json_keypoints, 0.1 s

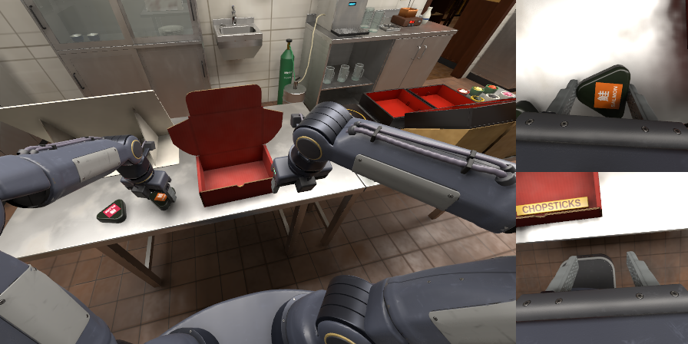R 338 -171 147, 31 0 -95, -1 -100 0, 70. L 485 189 15, 13 -5 -99, -36 -93 0, 69. Base. Camera 49 -19 548, 65 -16 -74, -23 -97 0
{"right": {"points": [301.3, -171.0, 260.9, 338.7, -126.3, 146.7, 338.2, -216.2, 146.8]}, "left": {"points": [469.4, 194.9, 134.3, 468.6, 147.0, 15.6, 500.6, 230.4, 15.3]}, "base": [0.0, 0.0, 0.000]}

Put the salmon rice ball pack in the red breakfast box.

{"left": {"points": [469.7, 194.9, 142.1, 469.3, 147.5, 23.4, 500.8, 229.8, 23.1]}, "base": [0.0, -0.1, 0.000]}
